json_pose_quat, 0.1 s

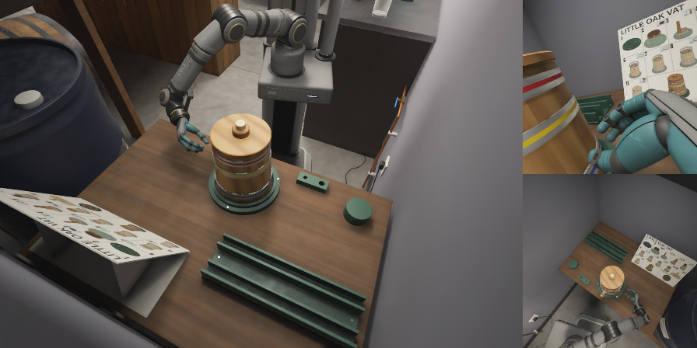R 501 -235 907, 27 89 -38, 96 -26 9, 19, tips 13 24 104, 20 55 105, 5 55 105. Base. Camera 1113 24 1557, -62 -7 -78, -13 99 2
{"arm": {"position": [0.501, -0.235, 0.907], "rotation": [0.309, -0.642, -0.526, -0.464], "gripper": 0.019, "thumb": [0.013, 0.024, 0.104], "index": [0.020, 0.055, 0.105], "middle": [0.005, 0.055, 0.105]}, "base": [0.000, 0.000, 0.000]}

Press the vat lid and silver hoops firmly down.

{"arm": {"position": [0.501, -0.235, 0.885], "rotation": [0.346, -0.651, -0.481, -0.475], "index": [0.020, 0.056, 0.105]}}
